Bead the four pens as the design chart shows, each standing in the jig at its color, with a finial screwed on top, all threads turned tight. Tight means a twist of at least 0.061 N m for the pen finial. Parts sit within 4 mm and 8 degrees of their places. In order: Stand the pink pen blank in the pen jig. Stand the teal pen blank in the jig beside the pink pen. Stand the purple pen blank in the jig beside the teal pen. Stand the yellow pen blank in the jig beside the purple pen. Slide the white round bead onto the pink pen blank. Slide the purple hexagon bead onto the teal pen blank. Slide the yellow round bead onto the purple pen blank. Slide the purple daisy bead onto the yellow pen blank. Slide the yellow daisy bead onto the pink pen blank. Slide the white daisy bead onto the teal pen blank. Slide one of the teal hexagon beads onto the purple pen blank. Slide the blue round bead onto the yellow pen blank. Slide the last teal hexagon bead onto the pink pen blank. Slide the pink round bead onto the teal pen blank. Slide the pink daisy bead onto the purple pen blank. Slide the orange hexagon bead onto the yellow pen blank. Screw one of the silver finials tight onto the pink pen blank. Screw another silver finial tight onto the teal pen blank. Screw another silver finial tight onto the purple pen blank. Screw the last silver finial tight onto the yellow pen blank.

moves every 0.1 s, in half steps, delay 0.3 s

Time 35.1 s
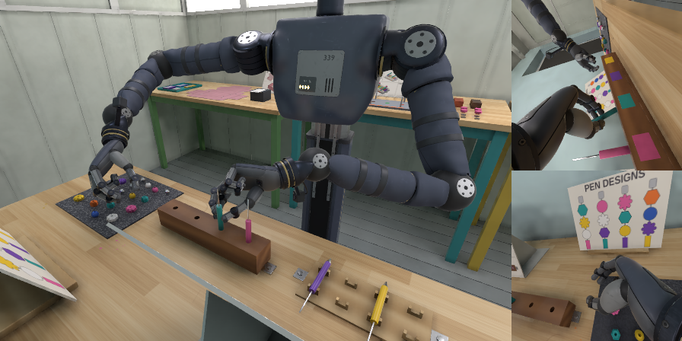C527 R421583389561567458437510423032t515523624i524570625m506570625r490540566l479539560e418525503 L481581362444534425582518446006t515464624i524443626m506443625r490458556l478458551e606583382

L498506511480500497500
L498506511482500496500
L498506511483500498500
L499508508484500499500
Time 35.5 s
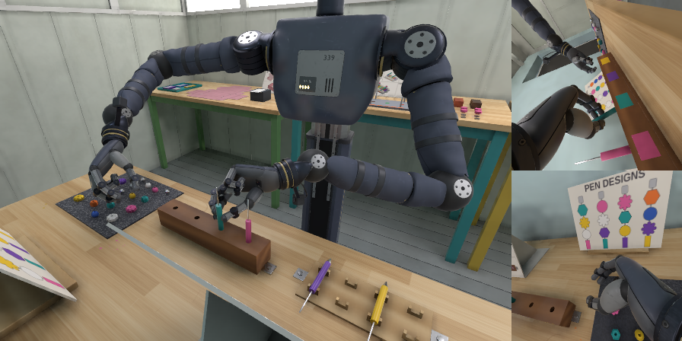C527 R421583389561567458437510423032t515523624i524570625m506570625r490540566l479539560e418525503 L481582363444527422583511445006t516464624i524443626m506443625r490458556l478458551e605584383

L499510506492500499500t500488496i499507498m500505497r500499500
L500510503
L500510500
L502510499
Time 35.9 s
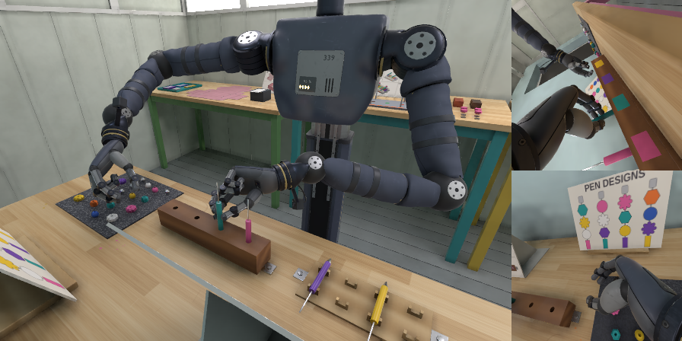C527 R421583388561567458437510423032t515523624i524570625m506570625r490540566l479539560e418525503 L480583365445519419583503444006t515464624i524444626m506443625r490458556l478458551e605586386

L500510500
L500510500
L500508500
hold
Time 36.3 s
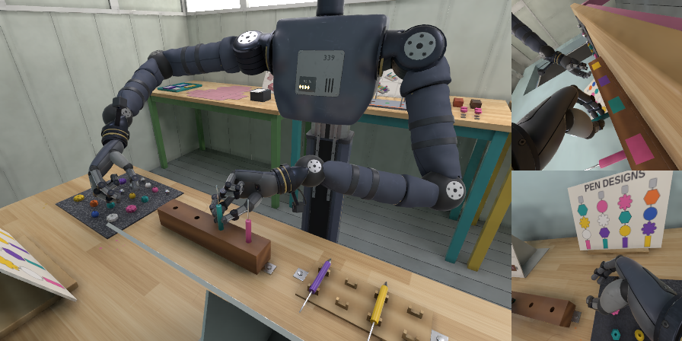C527 R421583388561567458437510423032t515523624i524570625m506570625r490540566l479539560e418525503 L481585365445519419583503444006t515464624i524444626m506443625r490457556l478458551e605587387

hold
hold
L500502500t501494498i499503499m500503499
Lt499500500i500501500m500501500
Lt500501500i500498500m500498500
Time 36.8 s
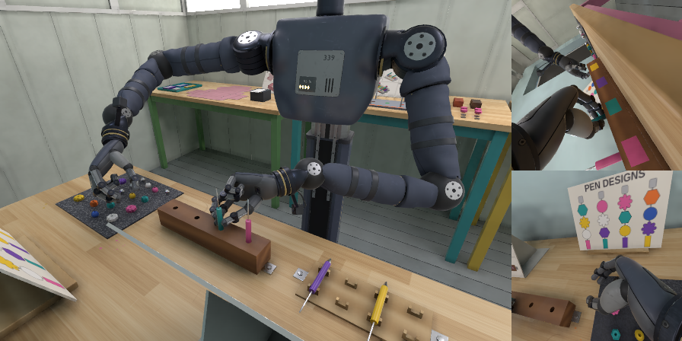C527 R421583389561567458437510423032t515523624i524570625m506570625r490540566l479539560e418525503 L480587365445519419583503444006t515464624i524444626m506443625r490457556l478458551e605587388

L503500500t500502500i500497500m500497500
L510498513t500503500i500496500m500496500
L519496523t500508500i500490500m500492500r500501502l500501501
L530492527508500494500i500491500m500493500r500503503l501503503
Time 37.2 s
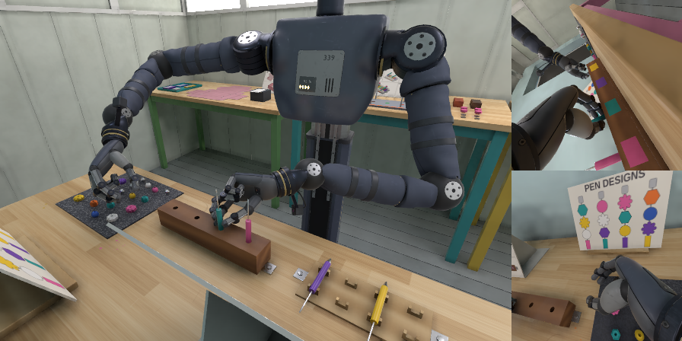C527 R421583389561567458437510423032t515523624i524570625m506570625r490540566l479539560e418525503 L480587365445519419583503444009t515466624i524442626m507441625r490457556l478458551e605587389

L540488520516500488500m500495500r500502506l500501504
L544482505522500483500r500501504l500501503
L544480489527500480500l500499504
L543478481529502479500r500500502
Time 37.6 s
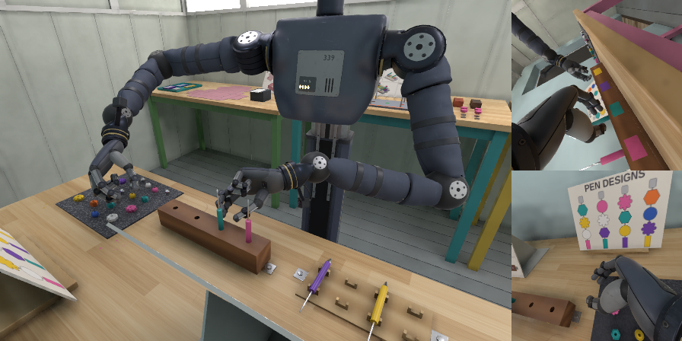C527 R421583389561567458437510423032t515523624i524570625m506570625r490540566l479539560e418525503 L486586370445524420583503444025t514473624i524433626m507433625r490459558l479460553e609587389

L542476476531502477500
L541476472531500477500r500500502l500500501
L540476470531500477500r500500502
L539478471532500479500r500500502l500501501
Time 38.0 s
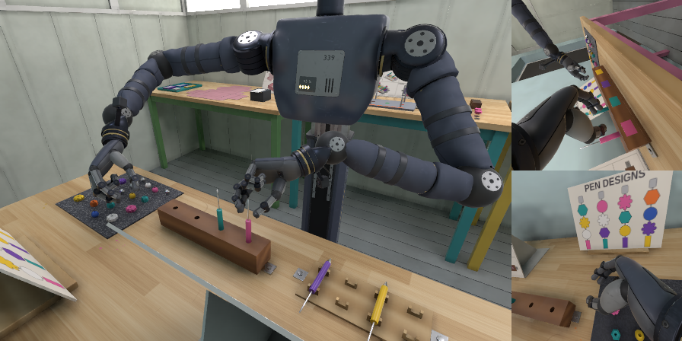C527 R421583388561567458437510423032t515523624i524570625m506570625r490540566l479539560e418525503 L496582368450547428583502444027t515474624i524432626m507432625r490460563l478460557e614578377

L539478471530500480500r500500502
L538482467529500479500
L537486465531500477500l501500501e512458479
L536492461532500479500
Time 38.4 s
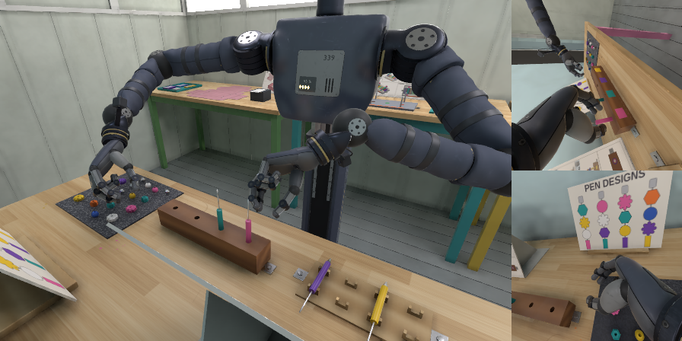C527 R421583388561567458437510423032t515523624i524570625m506570625r490540566l479539560e418525503 L505578362460570442583501444027t515474624i524432626m507432625r490460565l478460558e619564366

L535498459532500479500
L531502457531500477500l500501500
L527508455529500479500
L521512454529500479500
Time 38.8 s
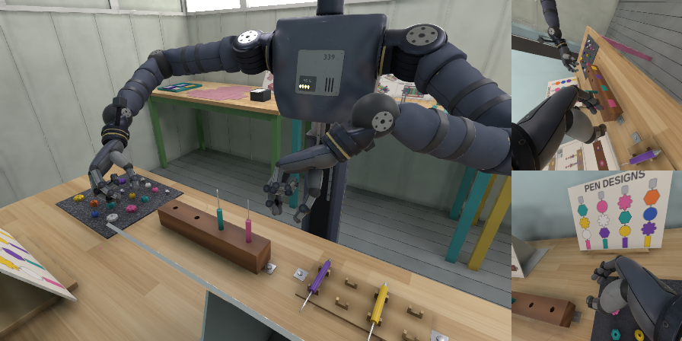C527 R421583389561567458437510423032t515523624i524570625m506570625r490540566l479539560e418525503 L514576355472587460583501444027t515474624i524432626m507432625r490460566l479460559e622554361

L519518456531502477500
L519522456530502480500
L518526457530500480500
L515532464527500480500
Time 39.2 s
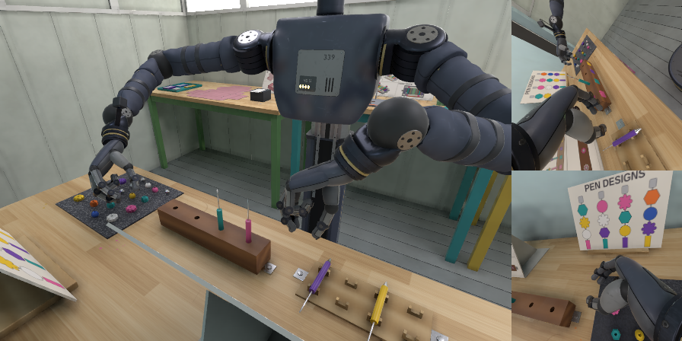C527 R421583389561567458437510423032t515523624i524570625m506570625r490540566l479539560e418525503 L520579346488598482583500444027t515474624i524432626m507432625r490460566l479461559e619549358

L510534473524500479500
L505532484520500483500
L501530492516500488500
L500528497
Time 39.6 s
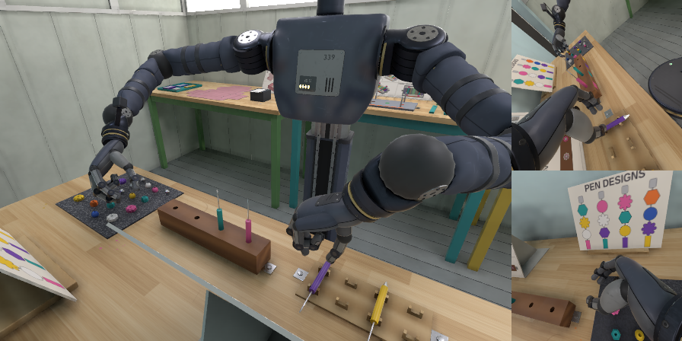C527 R421583388561567458437510423032t515523624i524570625m506570625r490540566l479539560e418525503 L525586338503600504582500443027t515474624i524432626m507432625r490460566l479461559e611548356

L500524500
L501514502499500498500
hold
L500500500
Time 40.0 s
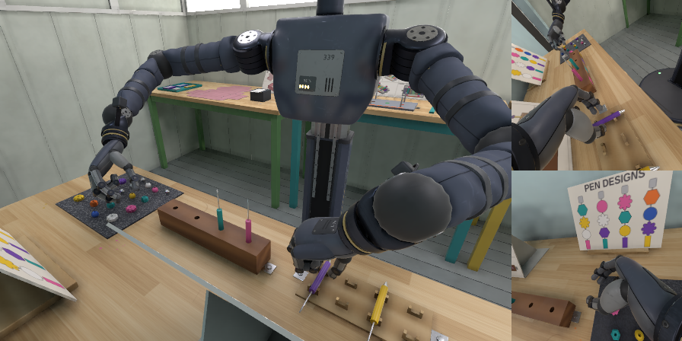C527 R421583388561567458437510423032t515523624i524570625m506570625r490540566l479539560e418525503 L525591337510598514582500443027t515474624i524432626m507432625r490460566l479461559e604550355

hold
L502502499t500496500i500506499m500504500
L502512499501500502500t500495500i500507499m500505500
L499524498t500495500i500506500m500505500
L497522500t500496500i500505500m500505500
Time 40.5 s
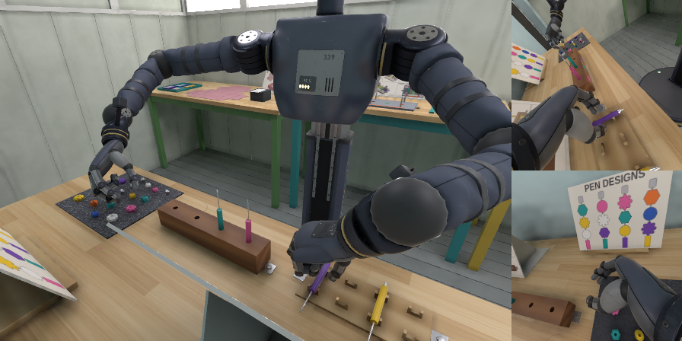C527 R421583388561567458437510423032t515523624i524570625m506570625r490540566l479539560e418525503 L525593337510598514582499443027t515474624i524432626m507432625r490460566l479461559e604550355

L500514500t500496500i500505500m500505500
Lt500496500i500506500m500505500
Lt500496500i500503500m500505500
L502500499t500495500i499500500m499500500
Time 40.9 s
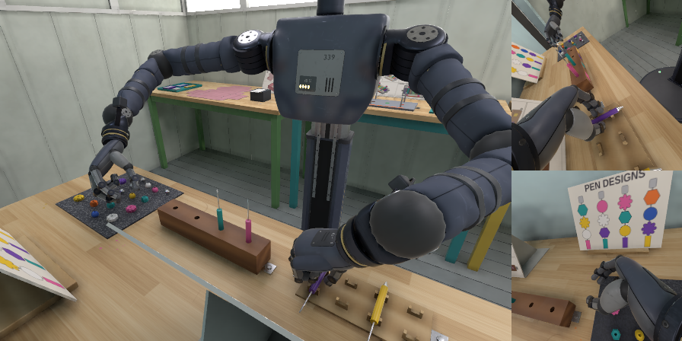C527 R421583388561567458437510423032t515523624i524570625m506570625r490540566l479539560e418525503 L525597337510598515582500443016t515469624i524438626m507437625r490460566l479461559e603552356

Lt500498499i499503499m499502499
Lt501494498i499506498m500504498r500500499l500499499
Lt501490496i499509497m500507497r500500497l501500497
Lt501488496i498509497m500507497l501499497
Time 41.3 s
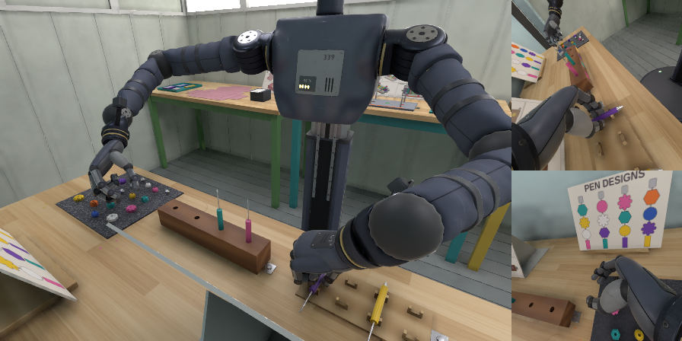C527 R421583389561567458437510423032t515523624i524570625m506570625r490540566l479539560e418525503 L525598337510598515582500443008t515465625i524442626m506441626r490460566l479461559e603552356

Lr500500497
L502496499r500500497l500500498
L502490499l500500498
L502478499r500500497l500500498
L501464502498500501500
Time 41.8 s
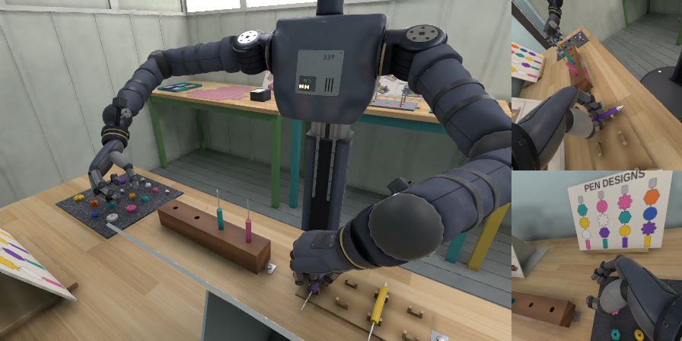C527 R421583389561567458437510423032t515523624i524570625m506570625r490540566l479539560e418525503 L525598337510598515582500443006t515464624i524443626m507442625r490460563l479460557e603552356

L497450510490500510500r500499497l500499498
L492444519482498516500e543486498
Re498492497 L487446532476496521500
L479450546474496522500r499499498l500499498
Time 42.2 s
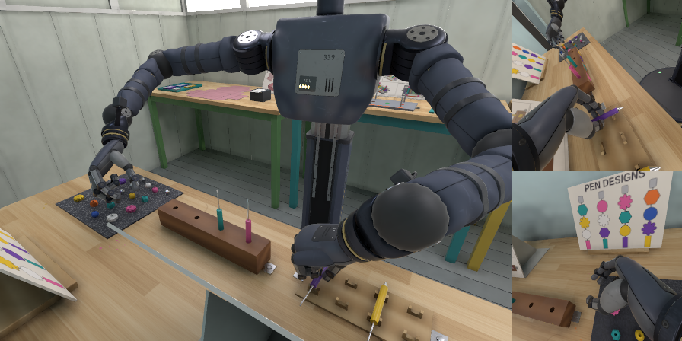C527 R421583388561567458437510423032t515523624i524570625m506570625r490540566l479539560e418525503 L525593337509599514582500443006t515464624i524443626m507443625r491460560l479460554e604551355

L472458556474498522500
L469466558472498523500
L464472559473496525500i499507498r500498499
L461478559475496523500
